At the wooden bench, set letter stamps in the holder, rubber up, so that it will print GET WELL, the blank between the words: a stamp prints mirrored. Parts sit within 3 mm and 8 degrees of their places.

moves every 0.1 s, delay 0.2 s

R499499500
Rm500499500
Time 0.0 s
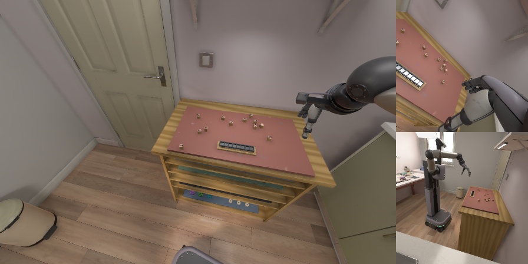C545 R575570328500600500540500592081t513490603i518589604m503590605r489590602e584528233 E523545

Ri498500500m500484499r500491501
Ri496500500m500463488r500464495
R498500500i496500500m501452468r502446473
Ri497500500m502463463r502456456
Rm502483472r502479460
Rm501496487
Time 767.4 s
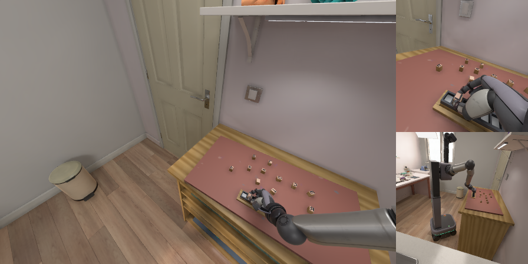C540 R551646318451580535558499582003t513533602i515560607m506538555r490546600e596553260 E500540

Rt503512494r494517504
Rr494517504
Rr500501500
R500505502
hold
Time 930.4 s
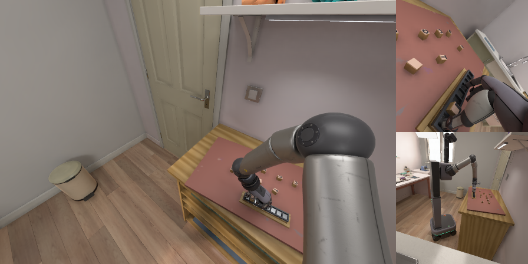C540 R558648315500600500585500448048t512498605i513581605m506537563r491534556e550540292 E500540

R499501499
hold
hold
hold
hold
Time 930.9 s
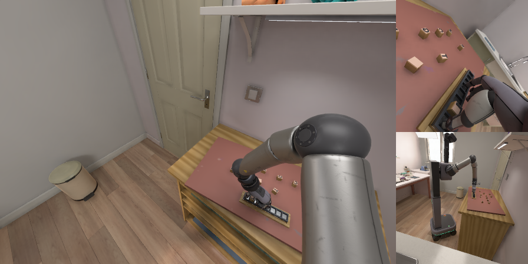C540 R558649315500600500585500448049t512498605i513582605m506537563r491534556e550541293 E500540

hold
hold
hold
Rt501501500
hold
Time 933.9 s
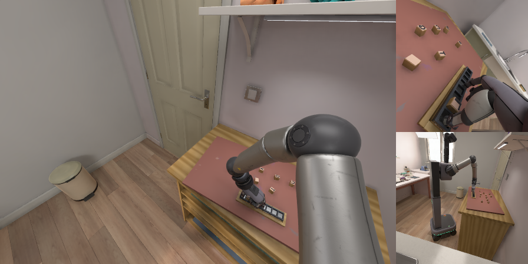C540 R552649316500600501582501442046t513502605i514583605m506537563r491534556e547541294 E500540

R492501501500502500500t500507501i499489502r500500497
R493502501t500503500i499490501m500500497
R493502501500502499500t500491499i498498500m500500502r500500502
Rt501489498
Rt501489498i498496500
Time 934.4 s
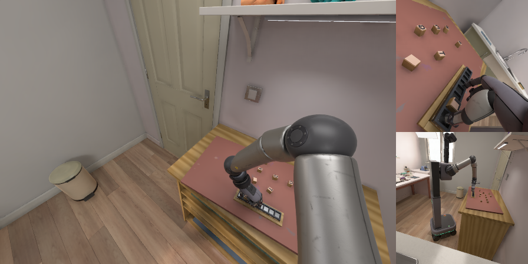C540 R550649316500600501581501441041t512506606i514583605m506537559r491534553e547542294 E500540

Ri497495500
Ri497494500
Rt501492499
Rt501492499
Ri497496501
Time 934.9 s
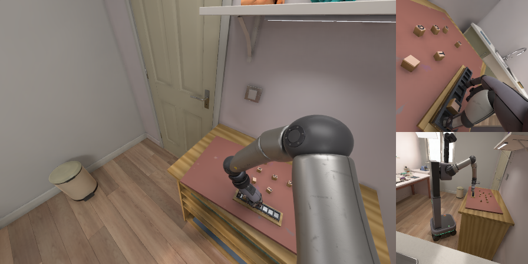C540 R550649316500600501580500440046t512500604i513581605m506537562r491534556e546542294 E500540

Rt500492499
hold
Rt500493498
hold
hold
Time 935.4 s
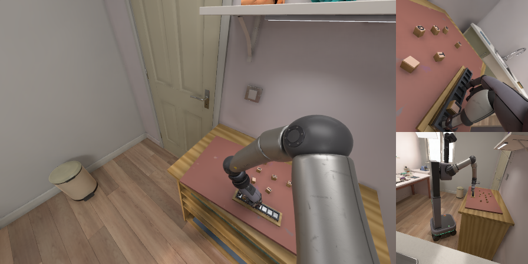C540 R550649316501600500580500440048t513498605i512580606m506537562r491534556e546542294 E500540

R499501501500499501500i499498500
R501501501500497501500t501494499
R502501501500495501500
R503500501500495500500i500499500
R502499500i501501500
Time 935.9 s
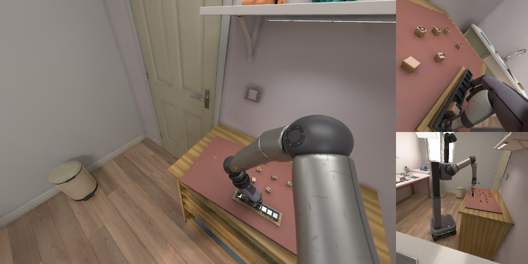C540 R550649316500600500582500442049t513496604i511579605m506537562r491534556e547542294 E500540

Rt499498499i502502500
R500498500t499499499
Rt499502500
Rt499503501
Rt499504501
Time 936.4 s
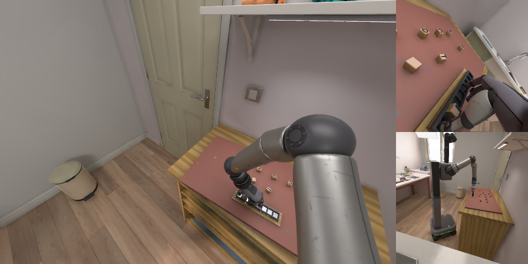C540 R551649316501600500584499445052t513494603i512580605m506537562r491534556e547542294 E500540

Rt500503501
hold
hold
hold
hold
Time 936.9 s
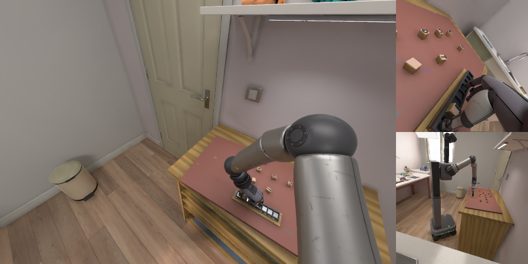C540 R551648316500600500584500445048t513498604i512580605m506537562r491534556e547542294 E500540

hold
hold
hold
hold
hold
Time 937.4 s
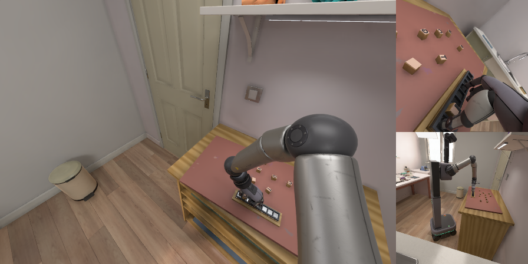C540 R551648316500600500584500445048t513498604i512581605m506537562r491534556e547541294 E500540

hold
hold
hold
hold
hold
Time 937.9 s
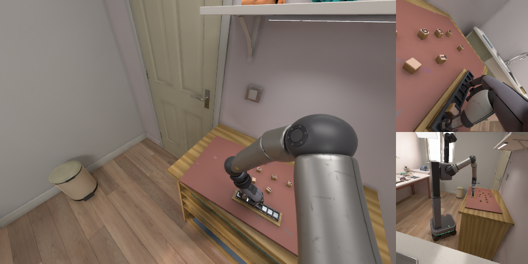C540 R551648316500600500584500445049t513498604i512581605m506537562r491534556e547542294 E500540

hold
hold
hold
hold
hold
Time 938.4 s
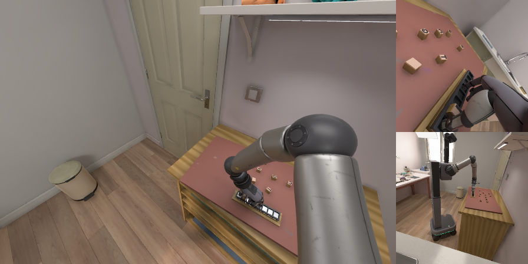C540 R551648316500600500584500445049t513498604i512581605m506537562r491534556e547542294 E500540

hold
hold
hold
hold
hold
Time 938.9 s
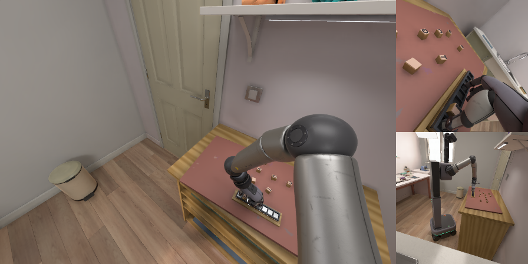C540 R551648316500600500584500445049t513498604i512581605m506537562r491534556e547542294 E500540

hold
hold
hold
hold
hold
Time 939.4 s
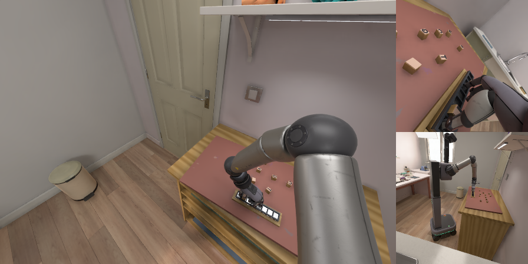C540 R551648316500600500584500445049t512497604i512581605m506537562r491534556e547542294 E500540

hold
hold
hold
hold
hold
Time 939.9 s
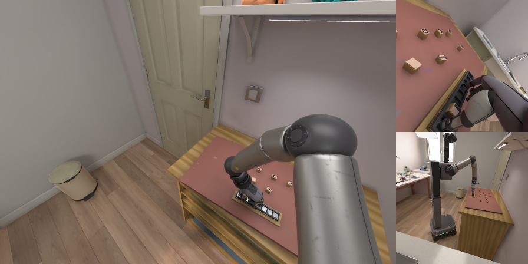C540 R551648316500600500584500445049t513498604i512581605m506537562r491534556e547542294 E500540

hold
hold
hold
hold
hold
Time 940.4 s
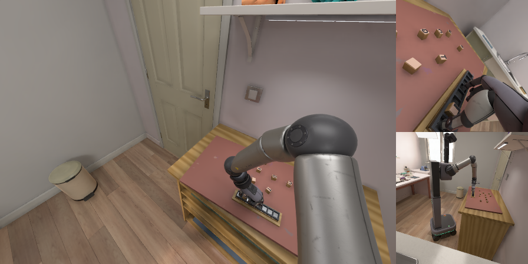C540 R551648316500600500584500445049t512497604i512581605m506537562r491534556e547542294 E500540

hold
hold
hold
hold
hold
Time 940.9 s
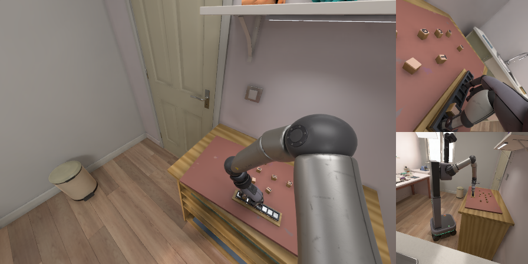C540 R551648316500600500584500445049t513498604i512581605m506537562r491534556e547542294 E500540

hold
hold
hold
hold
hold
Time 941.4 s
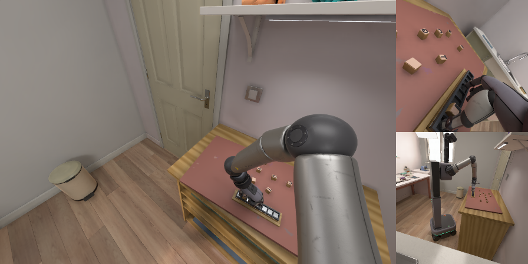C540 R551648316500600500584500445049t513498604i512581605m506537562r491534556e547542294 E500540

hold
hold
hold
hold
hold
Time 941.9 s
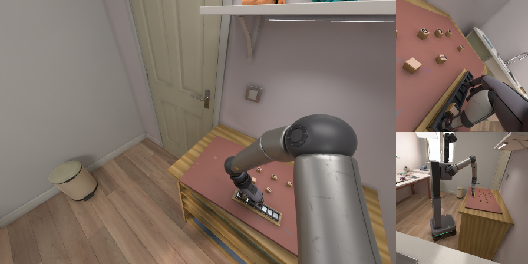C540 R551649316500600500584500445048t513498605i512581605m506537562r491534556e547542294 E500540

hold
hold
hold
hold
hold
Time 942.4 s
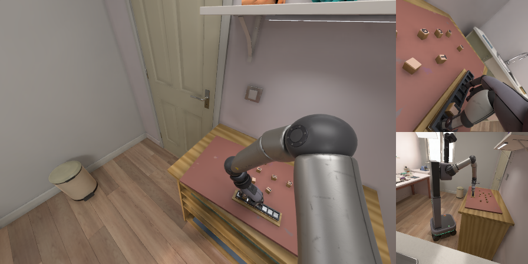C540 R551649316500600500584500445049t513498604i512581605m506537562r491534556e547542294 E500540

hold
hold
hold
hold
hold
